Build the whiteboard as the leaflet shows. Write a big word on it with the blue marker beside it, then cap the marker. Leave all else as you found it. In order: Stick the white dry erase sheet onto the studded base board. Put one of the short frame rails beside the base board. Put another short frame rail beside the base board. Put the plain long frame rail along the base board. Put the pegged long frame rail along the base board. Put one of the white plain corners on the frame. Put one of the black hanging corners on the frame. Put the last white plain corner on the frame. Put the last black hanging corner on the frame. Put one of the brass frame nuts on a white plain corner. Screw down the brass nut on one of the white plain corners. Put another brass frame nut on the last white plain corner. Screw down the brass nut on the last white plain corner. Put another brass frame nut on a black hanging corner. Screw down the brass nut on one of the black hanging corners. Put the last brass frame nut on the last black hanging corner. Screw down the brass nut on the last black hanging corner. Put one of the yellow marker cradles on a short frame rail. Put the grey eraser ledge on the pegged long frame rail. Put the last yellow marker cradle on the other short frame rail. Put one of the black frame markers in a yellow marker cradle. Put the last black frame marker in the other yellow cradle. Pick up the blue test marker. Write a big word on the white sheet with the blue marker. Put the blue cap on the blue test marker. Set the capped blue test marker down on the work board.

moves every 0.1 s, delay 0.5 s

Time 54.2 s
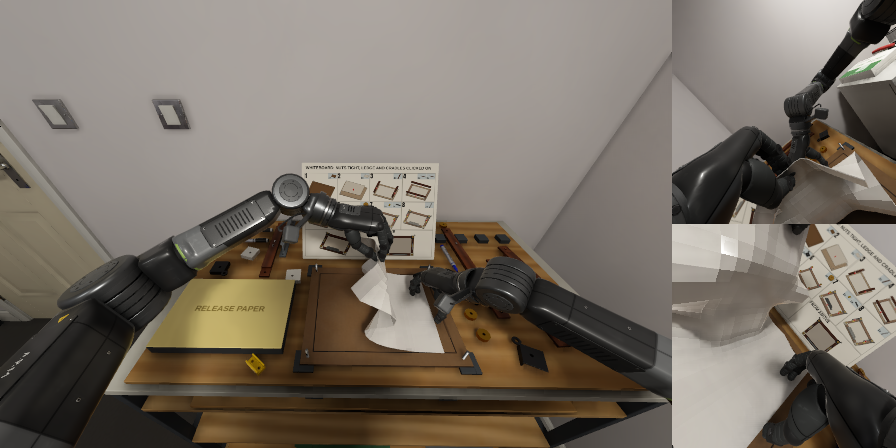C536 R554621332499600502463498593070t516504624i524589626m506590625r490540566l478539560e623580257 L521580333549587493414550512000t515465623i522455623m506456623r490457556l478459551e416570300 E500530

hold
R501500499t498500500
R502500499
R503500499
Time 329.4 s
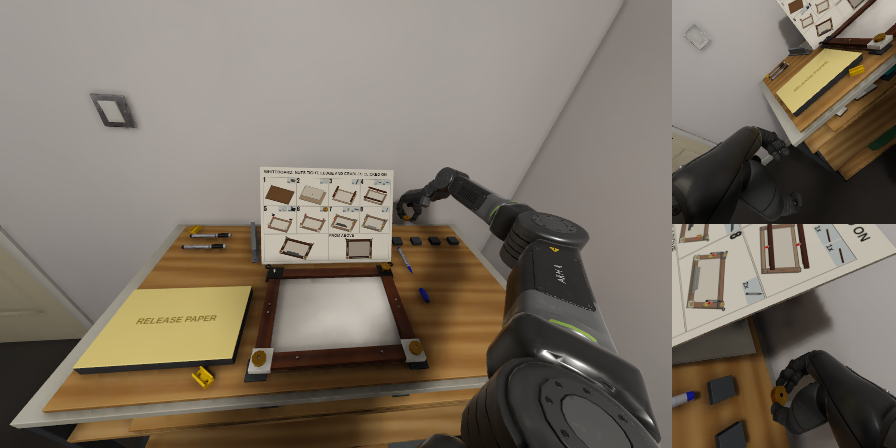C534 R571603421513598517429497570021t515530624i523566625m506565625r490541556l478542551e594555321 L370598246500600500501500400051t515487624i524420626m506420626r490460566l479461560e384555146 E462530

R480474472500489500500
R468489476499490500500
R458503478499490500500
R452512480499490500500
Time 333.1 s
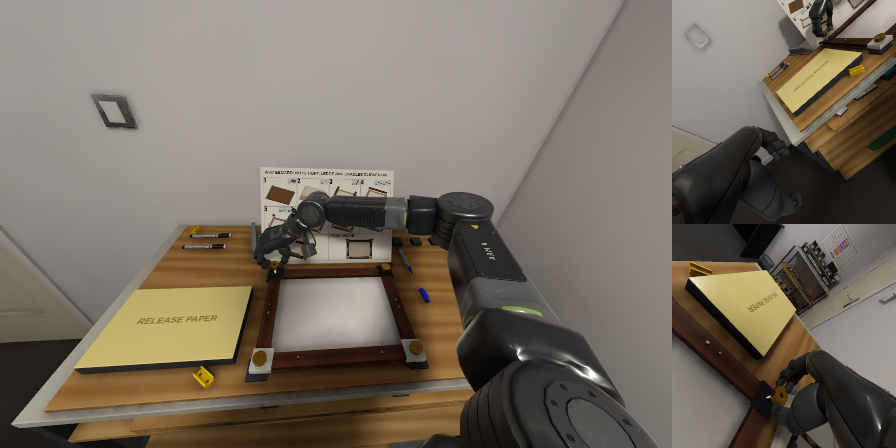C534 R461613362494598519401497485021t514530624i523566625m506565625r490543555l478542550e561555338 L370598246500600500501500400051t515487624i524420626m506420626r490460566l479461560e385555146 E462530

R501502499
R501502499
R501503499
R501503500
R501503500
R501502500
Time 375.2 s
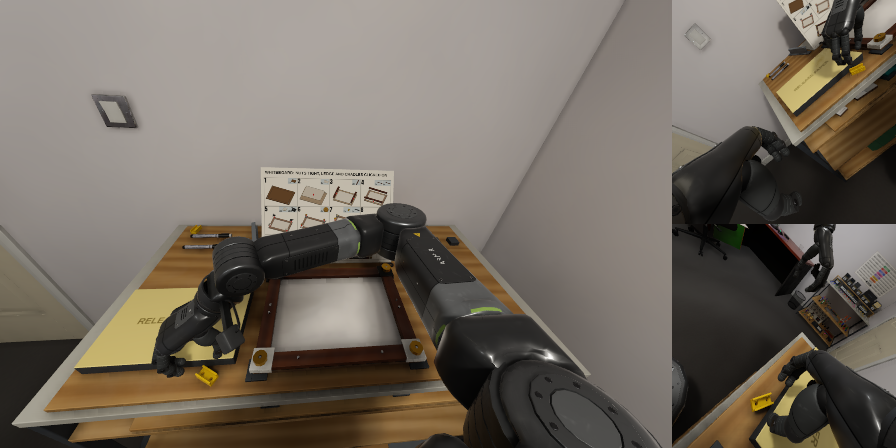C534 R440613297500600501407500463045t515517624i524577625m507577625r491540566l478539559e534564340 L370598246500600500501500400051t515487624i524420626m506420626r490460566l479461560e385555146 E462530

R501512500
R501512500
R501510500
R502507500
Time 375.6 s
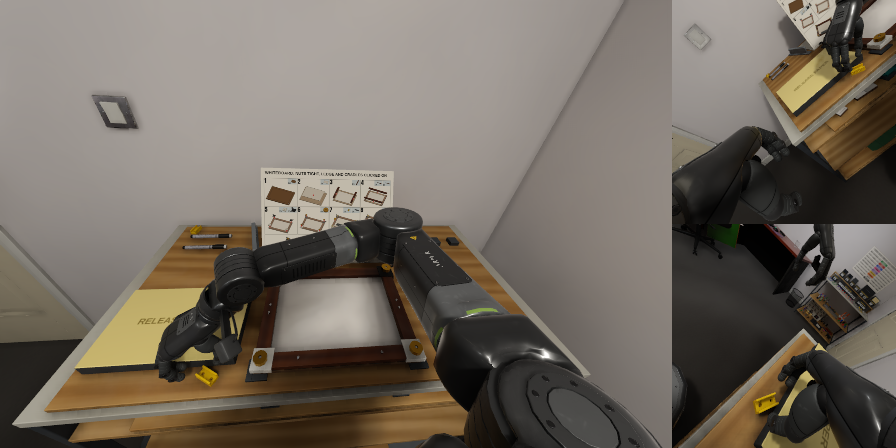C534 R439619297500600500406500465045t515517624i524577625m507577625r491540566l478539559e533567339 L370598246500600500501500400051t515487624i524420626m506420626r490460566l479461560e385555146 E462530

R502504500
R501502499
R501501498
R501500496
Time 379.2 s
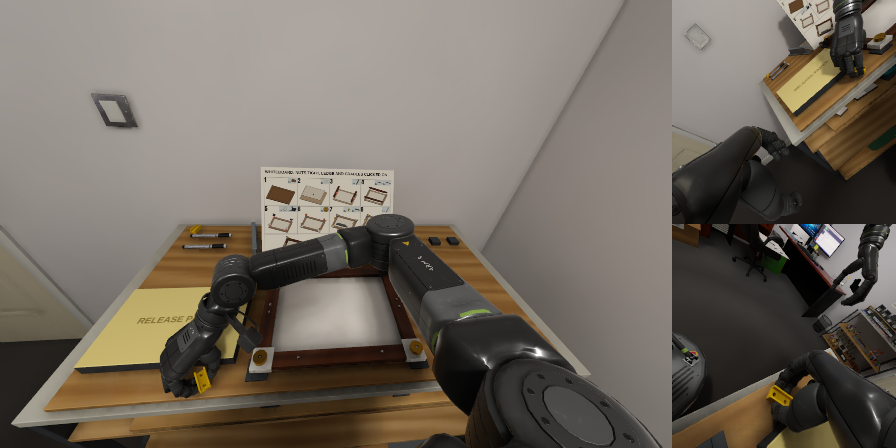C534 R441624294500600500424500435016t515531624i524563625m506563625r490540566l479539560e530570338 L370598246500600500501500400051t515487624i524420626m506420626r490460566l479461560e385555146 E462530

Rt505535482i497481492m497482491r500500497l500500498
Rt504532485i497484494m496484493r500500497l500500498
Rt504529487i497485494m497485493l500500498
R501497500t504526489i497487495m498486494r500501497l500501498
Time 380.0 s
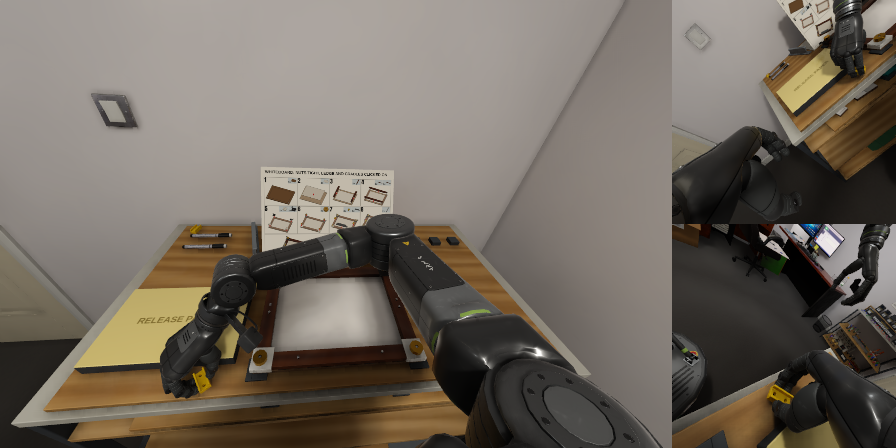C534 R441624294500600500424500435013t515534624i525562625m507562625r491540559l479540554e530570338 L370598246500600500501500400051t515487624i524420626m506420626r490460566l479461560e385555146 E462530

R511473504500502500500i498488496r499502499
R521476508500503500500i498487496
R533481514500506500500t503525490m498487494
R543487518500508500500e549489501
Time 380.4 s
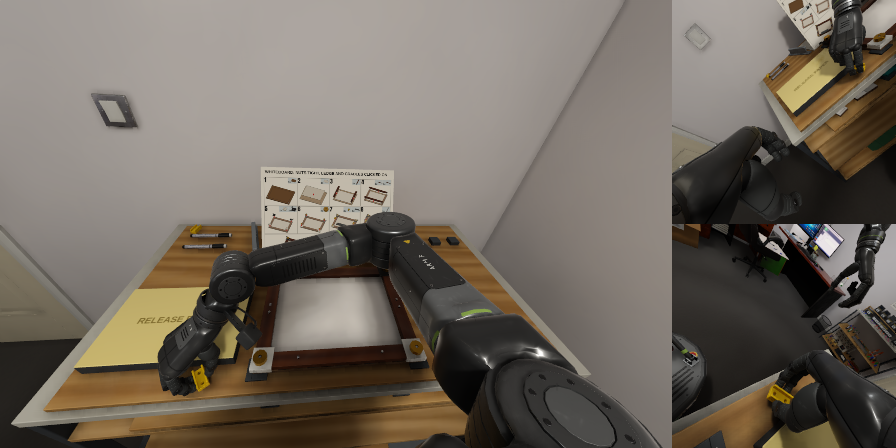C534 R441621294500600500424500435014t515533624i524562625m507562625r491541557l479541552e530568339 L370598246500600500501500400051t515487624i524420626m506420626r490460566l479461560e385555146 E462530

R549494520500508500500e555491497
R551498521500508499500
R551500521500509499500
R551499522500509500500
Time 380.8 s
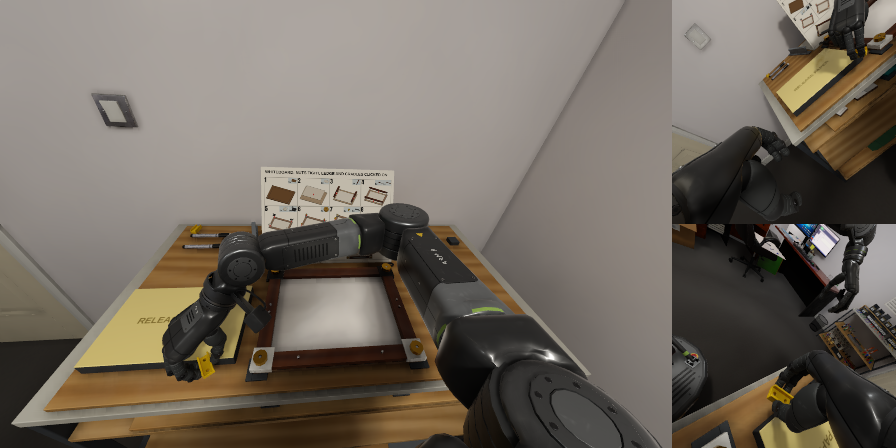C534 R446611297499600501422500438014t515533624i524562625m507562625r490543556l478542551e535564340 L371598246500600500501500400051t515487624i524420626m506420626r490460566l479461560e385555146 E462530

R551499522500509500500
R552499522501509499500
R551500522501509499500
R551500521500508499500
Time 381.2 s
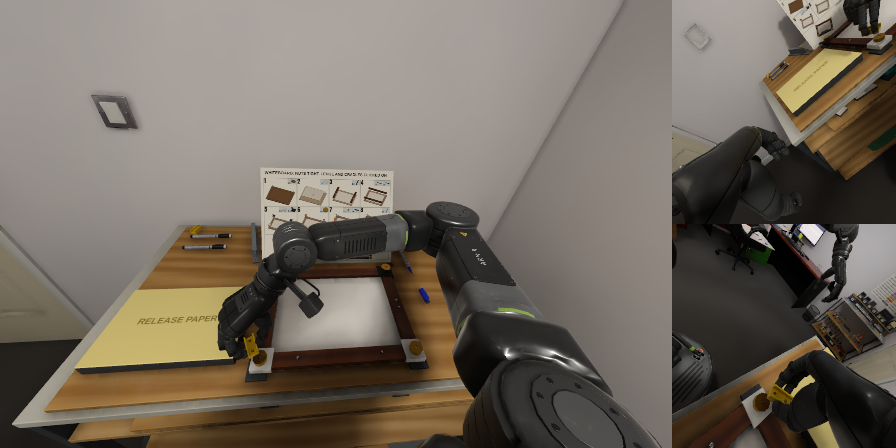C534 R466609305500600501415500448014t515533624i524562625m505562625r490543556l478542551e557561339 L370598246500600500501500400051t515487624i524420626m506420626r490460566l479461560e384555146 E462530

R551500522500508499500
R551499522500509499500
R550499522500509499500
R550500522501509499500e533492459
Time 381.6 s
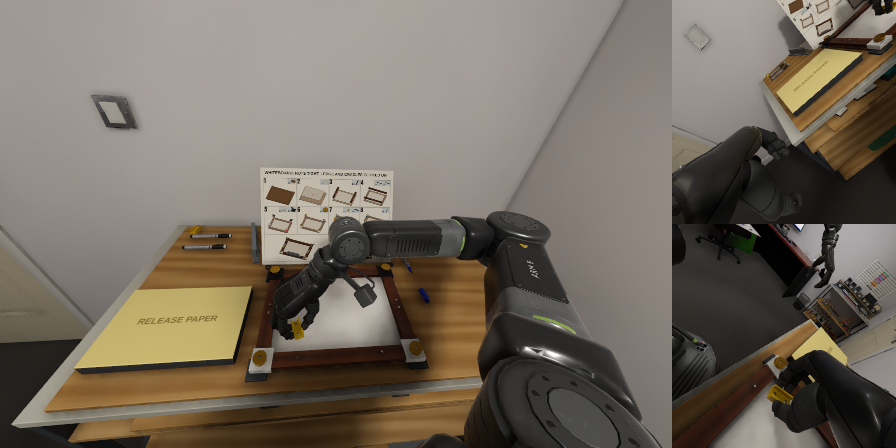C534 R489609315500600502408501461014t515533624i524562625m505562625r490543556l478542551e588559326 L370598246500600500501500400051t515487624i524420626m506420626r490460566l479461560e384555146 E462530

R551500522501509499500e528495459
R550500522500509500500
R549500522500509500500t502524491i498486495
R546502520500508499500
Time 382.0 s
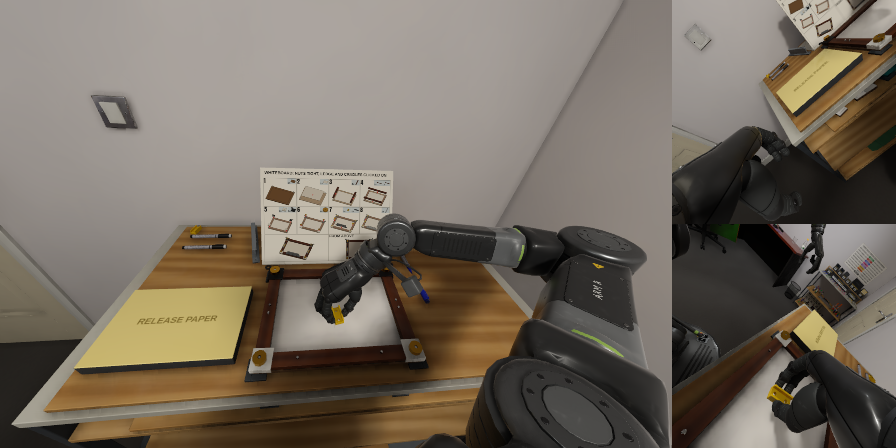C534 R510609324500600502404501473014t515533624i524562626m505562625r490543556l478542551e606555310 L370598246500600500501500400051t515487624i524420626m506420626r490460566l479461560e384555146 E462530

R542503519500507499500
R531505514500505499500
R519507509500504499500i498487495m500489495
R509507505
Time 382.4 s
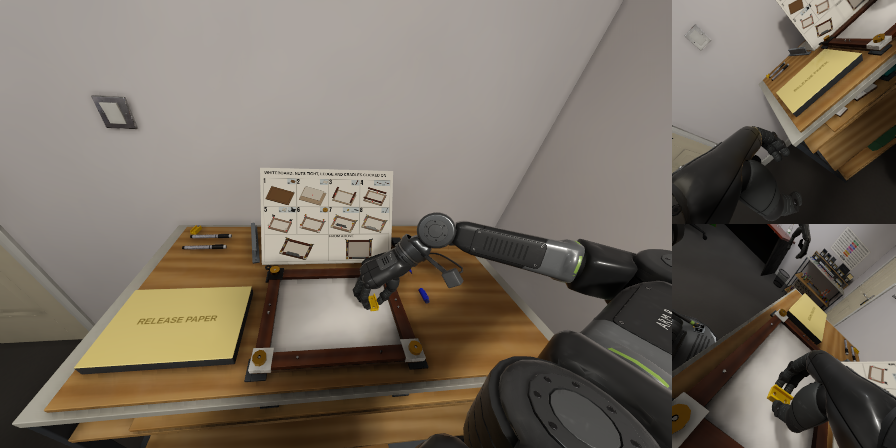C534 R531610333501600503401501486014t515533624i524562625m505562625r490543556l478542551e616553293 L370598246500600500501500400051t515487624i524420626m506420626r490460566l479461560e384555147 E462530

R503504502
R499502501
R499501500
hold
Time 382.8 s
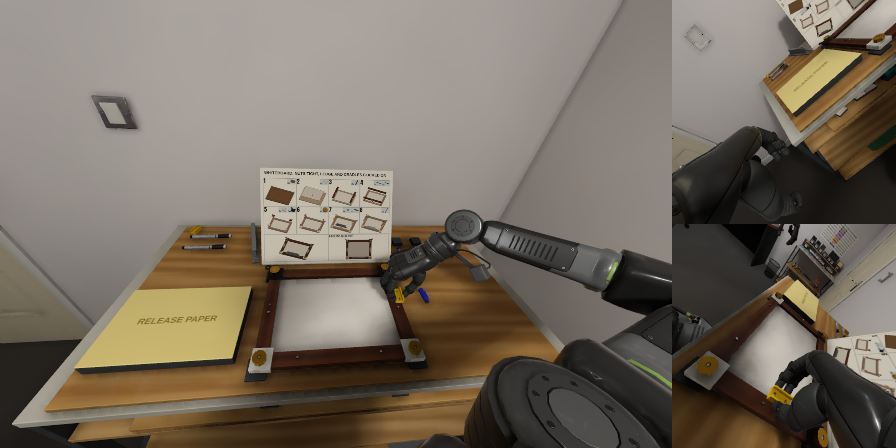C534 R545612339501600503400502494014t515533624i524562625m505562625r490543556l478542551e619552286 L370598246500600500501500400051t515487624i524420626m506420626r490460566l479461560e384555147 E462530

hold
Rt503525490m500488495
hold
hold
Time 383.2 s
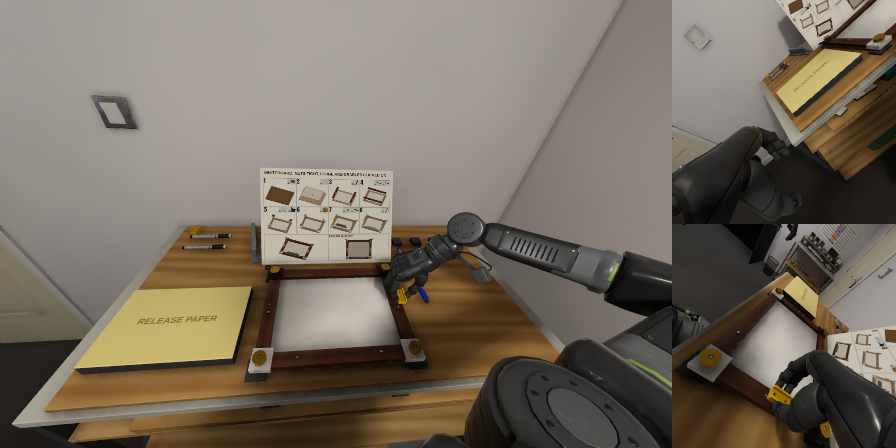C534 R546613340502600503400502495014t515533624i523562625m506562625r490543556l478542551e619552286 L370598246500600500501500400051t515487624i524420626m506420626r490460566l479461560e384555147 E462530

R498500501
hold
R498500501
hold
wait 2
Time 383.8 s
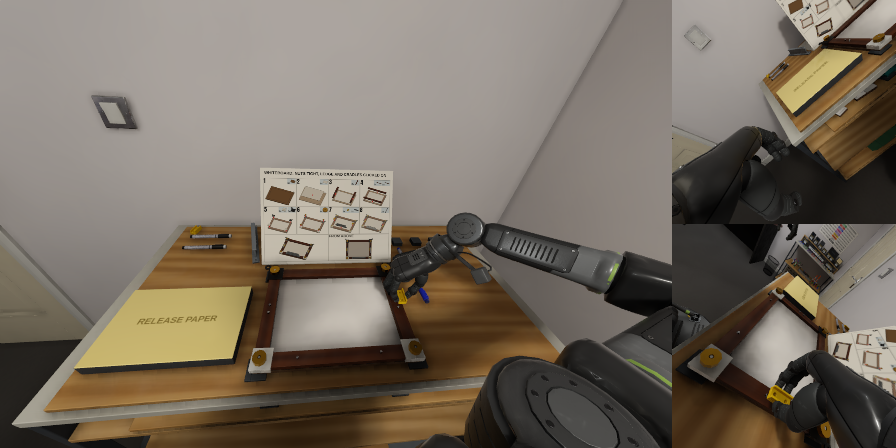C534 R546613340502600503400502495014t515533624i523562625m506562625r490543556l478542551e619551286 L370598246500600500501500400051t515487624i524420626m506420626r490460566l479461560e384555147 E462530

R499500500
R499502500500499501500
R499504500
R499505500499499501500
R499506500498498501500
R499507500498498501500
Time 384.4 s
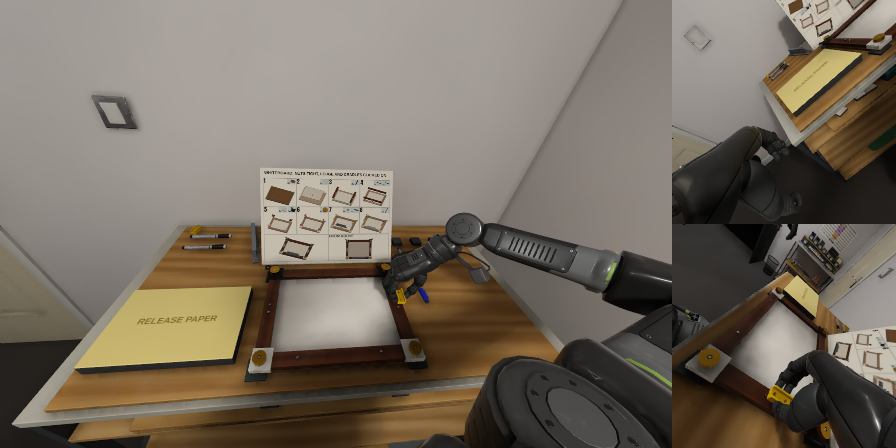C534 R546613340502600503400502495014t515533624i523562625m506562625r490543556l478542551e618552287 L370598246500600500501500400051t515487624i524420626m506420626r490460566l479461560e384555147 E462530

R499506500499499501500
R500505500500499501500
R500504500
R500503500
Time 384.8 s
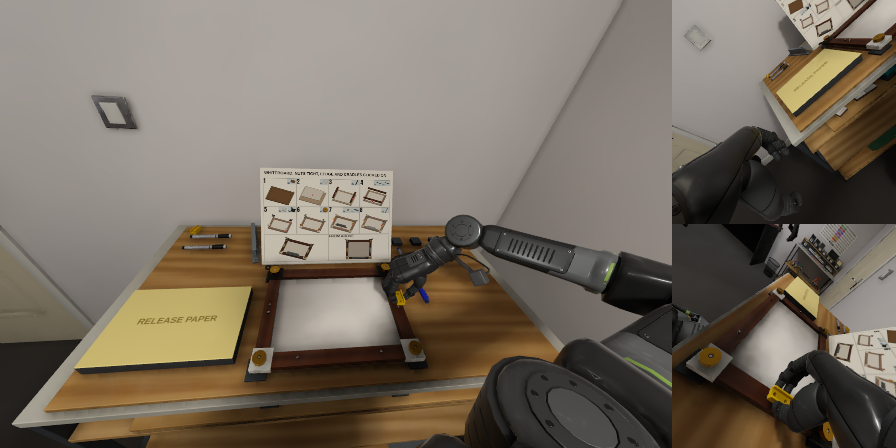C534 R545615340500600502400501493014t515533624i523562625m506562625r490543556l478542551e618552288 L370598246500600500501500400051t515487624i524420626m506420626r490460566l479461560e384555147 E462530

R499502501
R499501501
hold
hold
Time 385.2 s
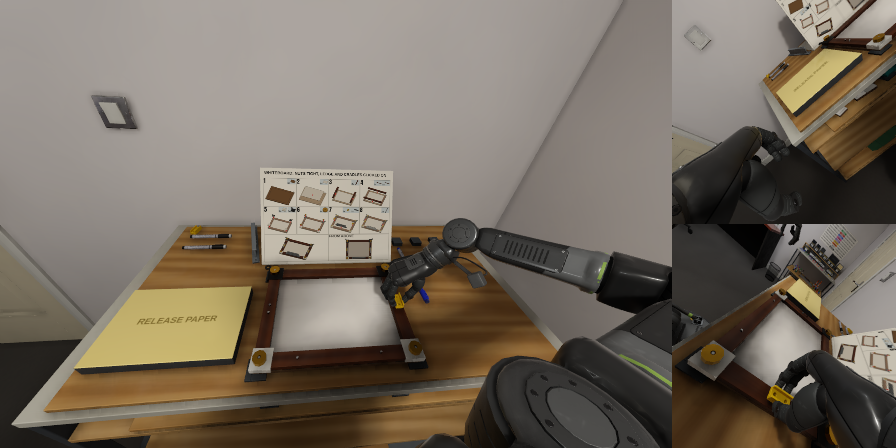C534 R545618339499600501400499491014t515533624i523562625m506562625r490543556l478542551e618552288 L370598246500600500501500400051t515487624i524420626m506420626r490460566l479461560e384555147 E462530

R499501500
R499502500
R500504500
R500506500t504526489
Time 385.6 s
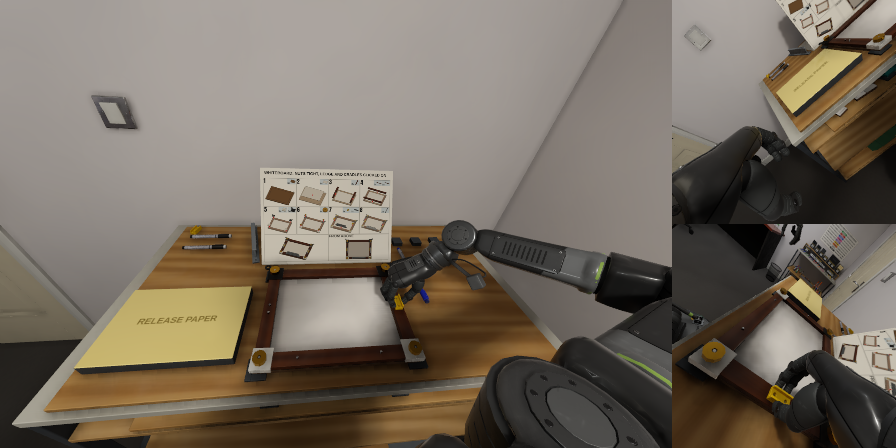C534 R545619340499600501400499491014t515533624i523562625m506562625r490543556l478542551e618552289 L370598246500600500501500400051t515487624i524420626m506420626r490460566l479461560e384555147 E462530

R500509500
R500511501
R500513501t504529488i498486495m499487494
R500514501t504532485i498485494m499485493
R500515501t505535484i498484494m499485493
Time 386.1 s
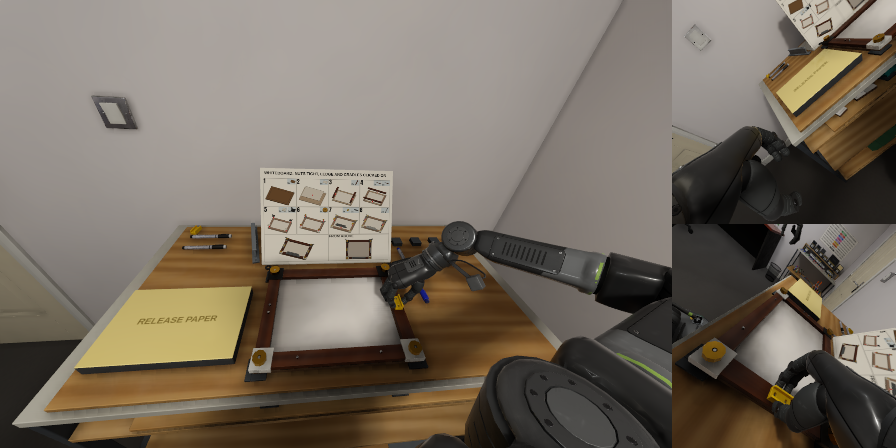C534 R545619340499600501400499491014t515533624i523561625m506562625r490543556l478542551e618552289 L370598246500600500501500400051t515487624i524420626m506420626r490460566l479461560e384555147 E462530

R501516501t505537483m500484493
Rt506540480i497483493m500484492
Ri497484494
Rt505538481m498485493
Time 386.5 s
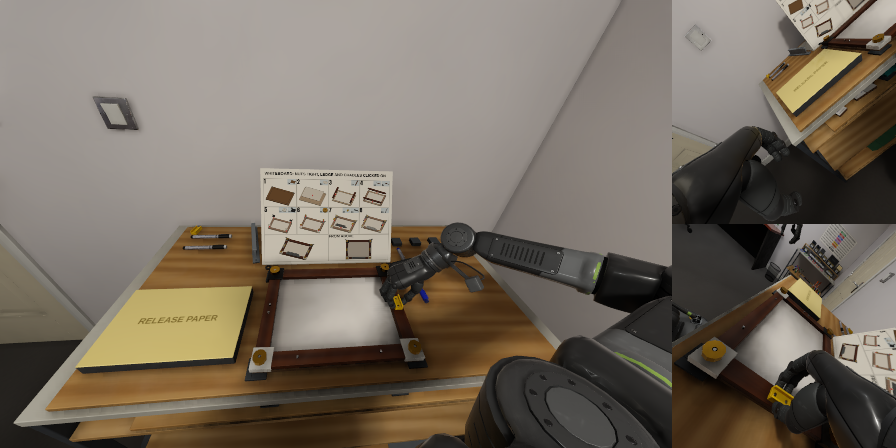C534 R545620341498600501400498491013t515532624i523560624m506560624r490543556l478542551e618552290 L370598247500600500501500400051t515487624i524420626m506420626r490460566l479461560e384556148 E462530

Rt505537482i497485494
Rt504536483i497485495m498486494
R501515500t504535484i497486495
R501513501m499487494e499504502
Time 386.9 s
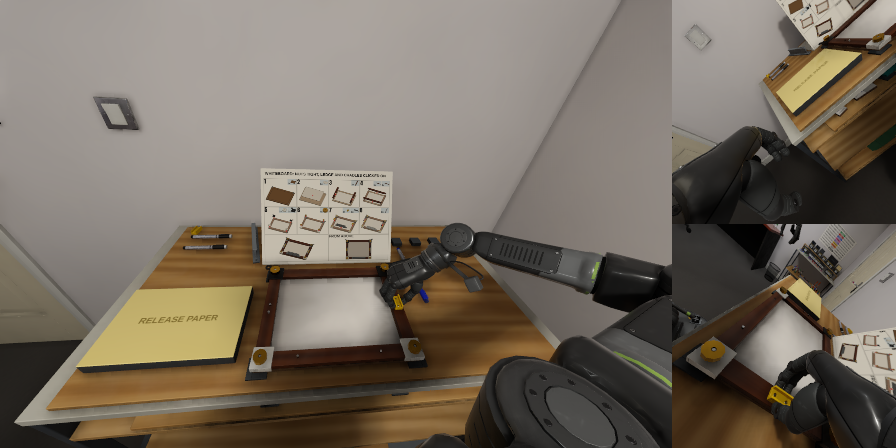C534 R545620341498600501400498491013t515531624i524559624m508559623r490543556l478542551e618552291 L370599247500600500501500400051t515487624i524420626m506420626r490460566l479461560e384556148 E462530

R501511501
R501507501
R500504501500500500500
R499500501
R499498501501501500500t504534485
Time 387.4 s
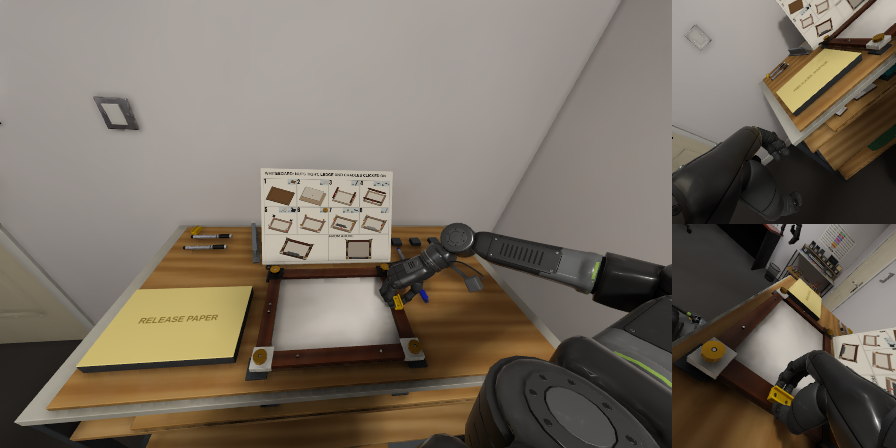C534 R545620341498600501400498491013t514531624i523559624m506560624r490543556l478542551e618553291 L370598247500600500501500400051t515487624i524420626m506420626r490460566l479461560e384556148 E462530

R499497501
R499497501t504532486i498486495
R498497501t504531487
Rt504530488i498486495m499487494
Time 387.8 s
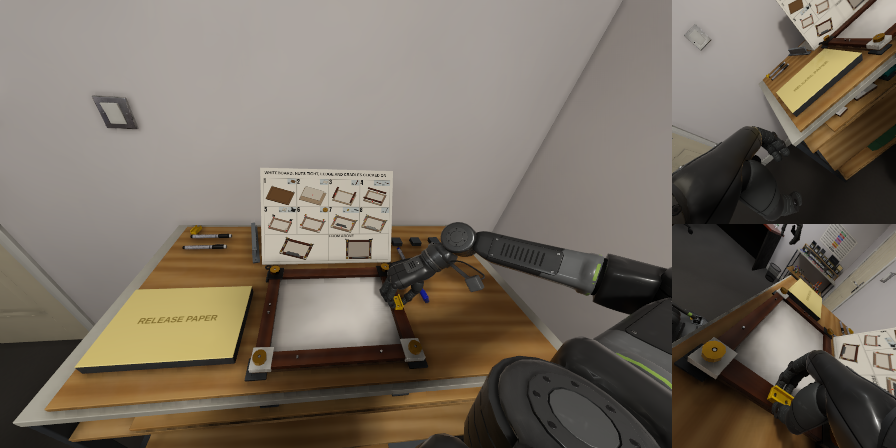C534 R545620340498600501400498491013t515532624i523560624m506560624r490543556l478542551e618553289 L370598246500600500501500400051t515487624i524420626m506420626r490460566l479461560e384556147 E462530

Rt504529488i498487495
Rt504528488i499488495m500488494
Rt503527490i499489496m500489495
R499499501t503526490
R499500501t502520493i498492497m499492496
Rt501507498i499497499m500497499
Rt500499500i500501500m500501500
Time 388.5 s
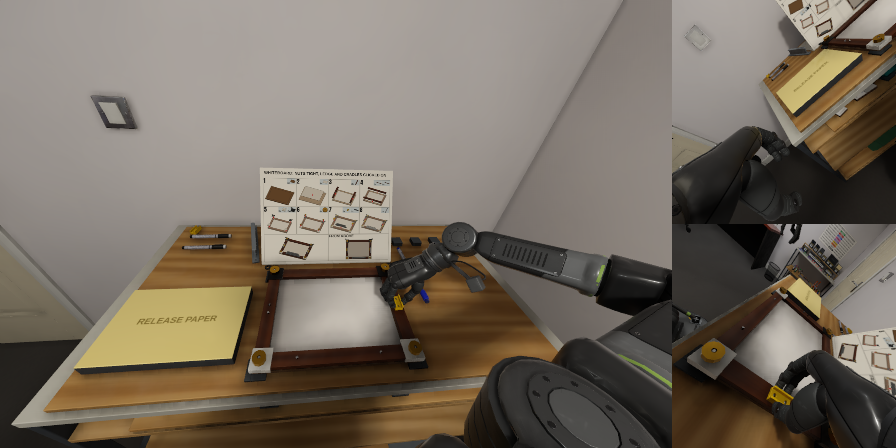C534 R545619339498600501400498492014t515532624i523560625m506561625r490543556l478542551e618553288 L370598246500600500501500400051t515487624i524420626m506420626r490460566l479461560e384555146 E462530

R499500501t500499500
Rt500499500i500502500m500502500
Rt500499500i500502500m500502500
Rt500494499i500506500m500506500r500499501l500499501
Rr500499502l500500503
Rt500496500m500505500r500498506l501498505
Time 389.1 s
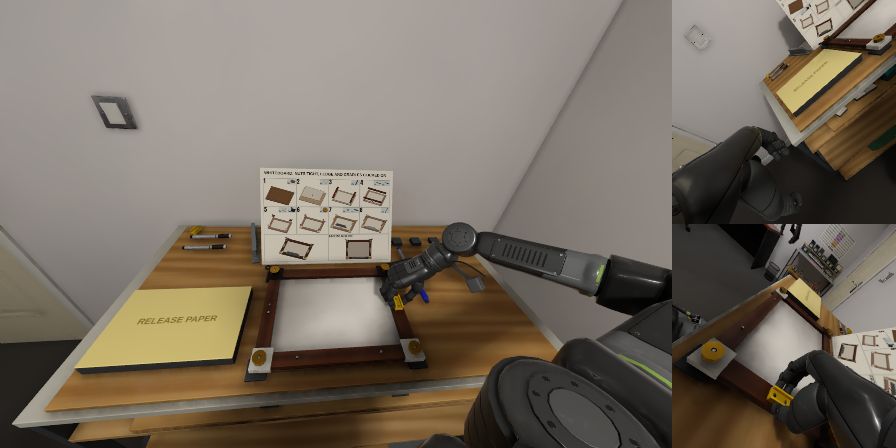C534 R545619340498600502400498492016t515530624i523561625m506561625r490543556l478542551e618553288 L370598246500600500501500400051t515487624i524420626m506420626r490460566l479461560e384555147 E462530

Ri500502501r500499504l500499503
R499499500r501498504l501498504
R499494500t500501500r500498503l501499504
R499486500t500501500r500499503l501499503
R500475500r500500502l500500502
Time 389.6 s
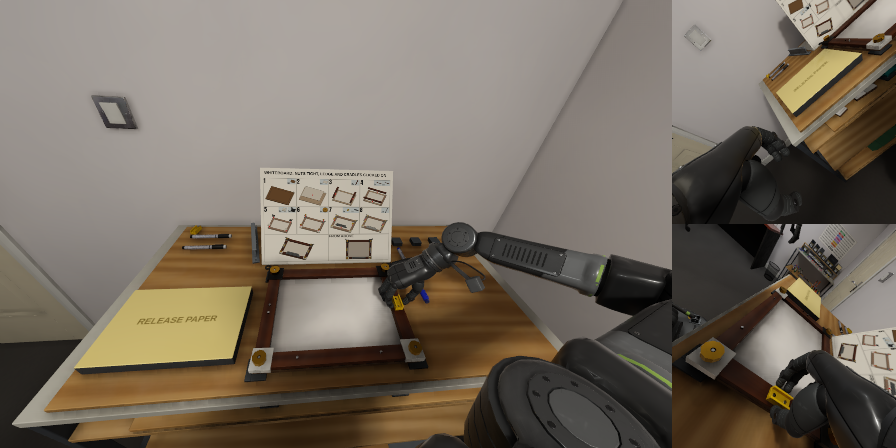C534 R545620340498600502400498492028t515524624i523567625m506568625r490542557l478541553e618553288 L370598246500600500501500400051t515487624i524420626m506420626r490460566l479461560e384555147 E462530

R500467501r500501502
R500467501
R499474500
R499486500r500500501
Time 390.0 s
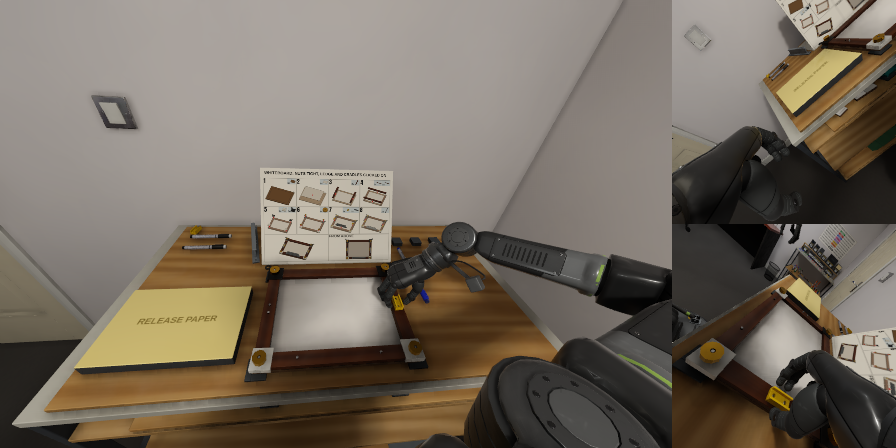C534 R545619340498600502400498492030t515524624i524569626m506569625r490539562l479539557e618553288 L370598246500600500501500400051t515487624i524420626m506420626r490460566l479461560e384555147 E462530

hold
R499499501
hold
hold
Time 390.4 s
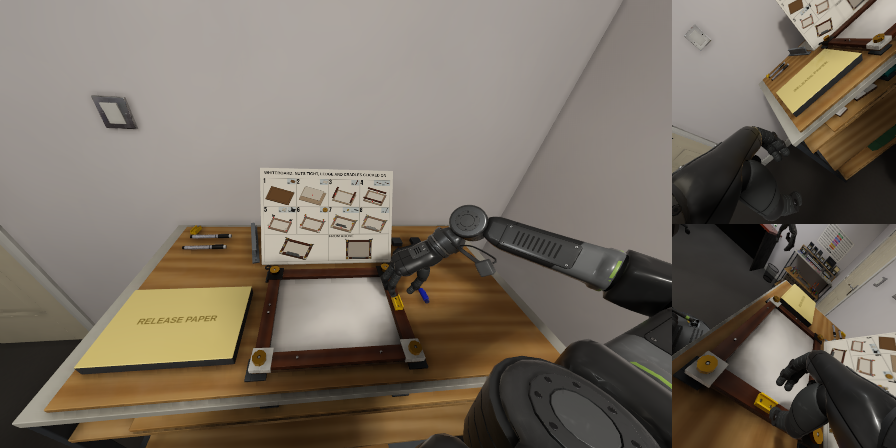C534 R545606340498600502400498492030t515524624i523569626m506569625r490540565l478539559e619552286 L370598246500600500501500400051t515487624i524420626m506420626r490460566l479461560e384555147 E462530

B500501498
B500503493
B500507485
B500511476
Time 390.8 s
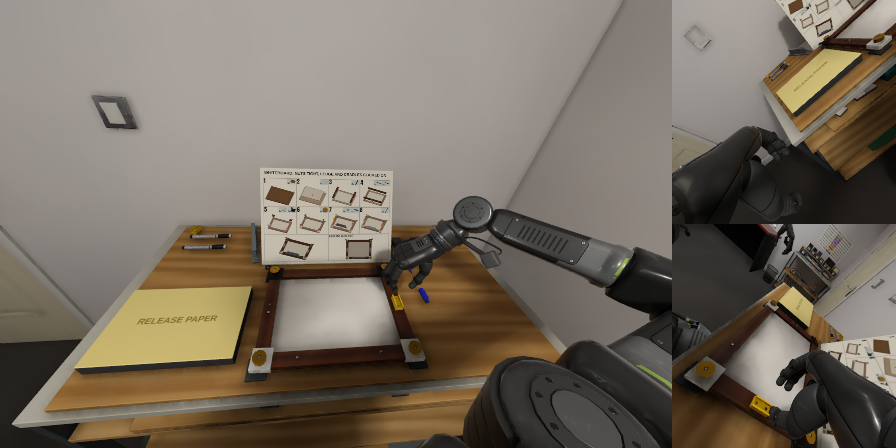C534 R545603340498600502400498492030t515524624i523569626m506569625r490540566l478539559e619552286 L370598246500600500501500400051t515487624i524420626m506420626r490460566l479461560e384555147 E462530

B500514467
B499517460
B499520453
B500523447
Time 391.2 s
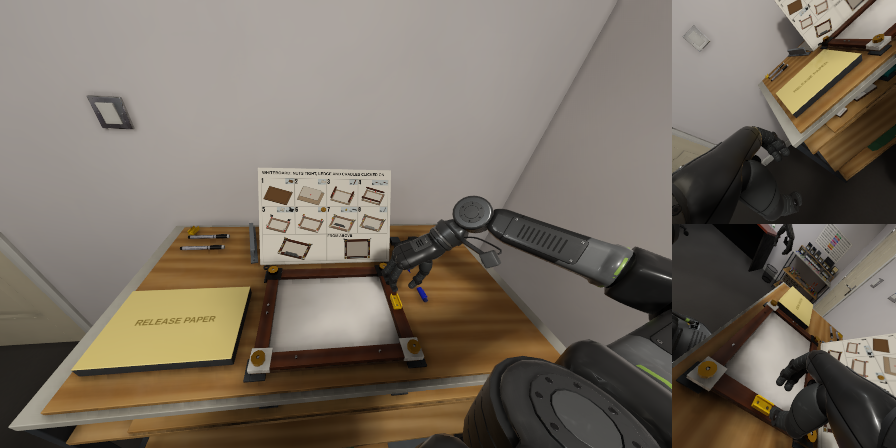C534 R545603339498600501400498492030t515524624i523569626m506569625r490540566l478539559e618552287 L370598246500600500501500400051t515487624i524420626m506420626r490460566l479461560e384555146 E462530

R499499500 B501526440
B501528435
B500530430
B500532426
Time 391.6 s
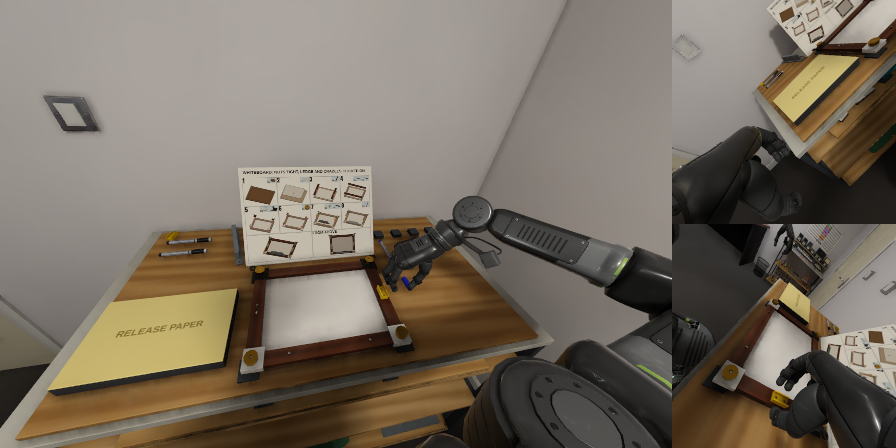C534 R545603340498600501400498492030t515524624i523569626m506569625r490540566l478539559e618552286 L370598246500600500501500400051t515487624i524420626m506420626r490460566l479461560e384555146 E462530

B501533423
B501535419
B501535419
B501535418
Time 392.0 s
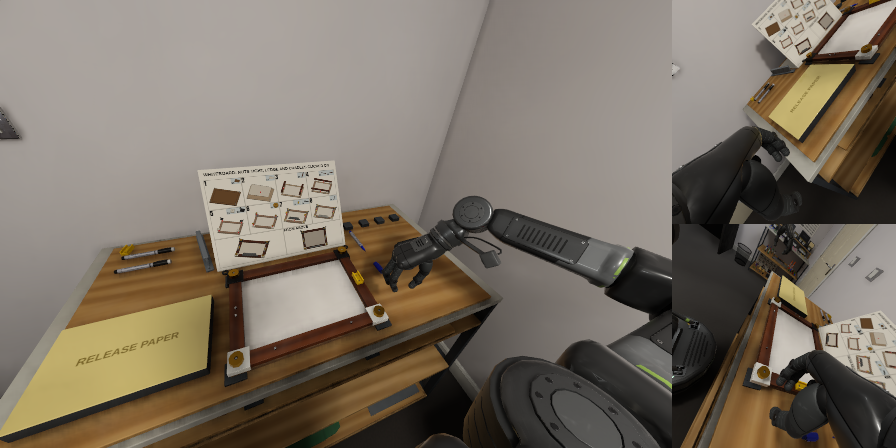C534 R545603340498600501400498492030t515524624i523569626m506569625r490540566l478539559e618552290 L370598246500600500501500400051t515487624i524420626m506420626r490460566l479461560e387555144 E462530

B501535419
B501535419
B501534420
B501533424
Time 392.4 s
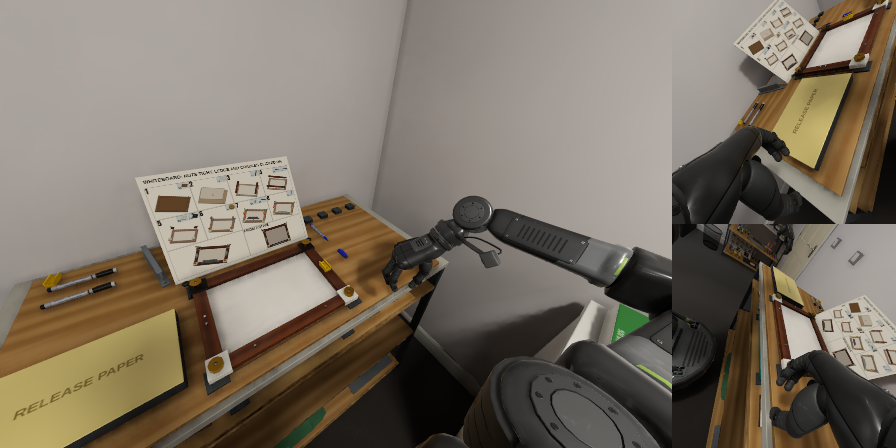C534 R545603340498600502400498492030t515524624i523569626m506569625r490540566l478539559e618552286 L370598246500600500501500400051t515487624i524420626m506420626r490460566l479461560e384555147 E462530

B501532427
B500529433
B500527437
B500525442
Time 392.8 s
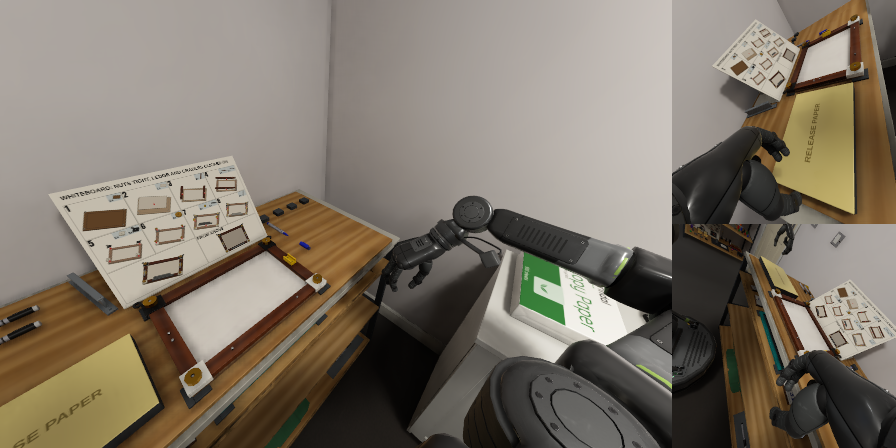C534 R545603340498600502400498492030t515524624i523569626m506569625r490540566l478539559e619552286 L370598246500600500501500400051t515487624i524420626m506420626r490460566l479461560e384555147 E462530

B500522448
B500519456
B500516463
B500512471
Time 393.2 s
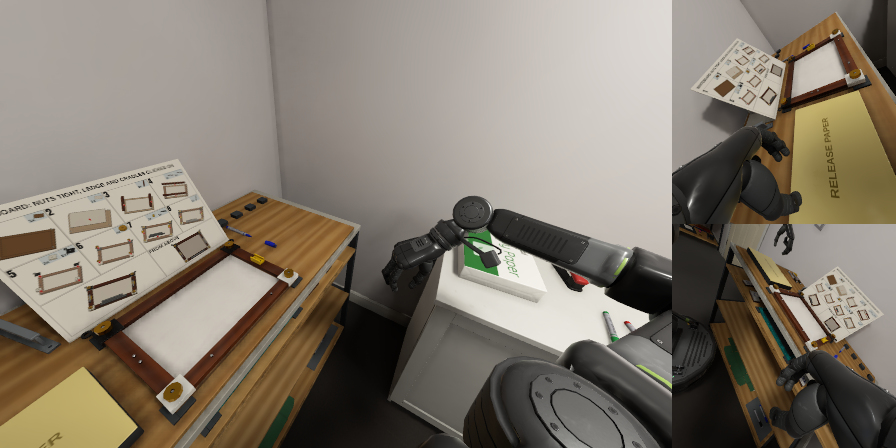C534 R545603340498600502400498492030t515524624i523569626m506569625r490540566l478539559e619552286 L370598246500600500501500400051t515487624i524420626m506420626r490460566l479461560e384555147 E462530

B500509479
B500506488
hold
hold
